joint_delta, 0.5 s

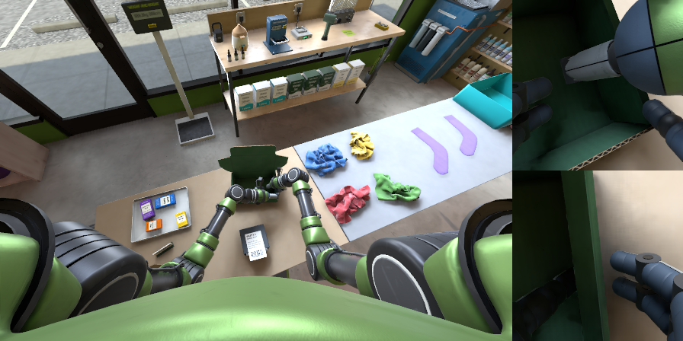R joints -5 1 84 42 -74 80, 503 -110 827, 22 2 -98, 4 -100 -2, 21, tips 0 -19 146, 12 18 146, -12 19 146. L joints -23 -7 89 68 -59 56, 456 -69 875, 46 -45 -77, -37 -88 30, 72, tips 0 45 145, 12 -44 147, -12 -44 147. Torso joints 746. Base. Head 0 60. Camera 95 0 1735, 50 0 -87, 0 -100 0

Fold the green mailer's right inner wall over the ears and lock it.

R500495525496486513501t500500500i500500500m500500500 L490496512466508525488t500489500i500500500m500500500 T535 B500500500
